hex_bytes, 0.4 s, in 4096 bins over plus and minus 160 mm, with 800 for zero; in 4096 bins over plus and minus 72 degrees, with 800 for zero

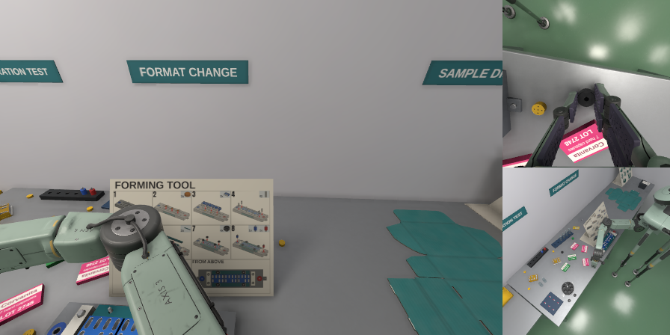R -563 515 168, 0 100 0, -99 0 -12, 24. Base. Camera 540, 0 49 87, 100 0 0

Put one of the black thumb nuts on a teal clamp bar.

84C64948C7FE801653D39800800800
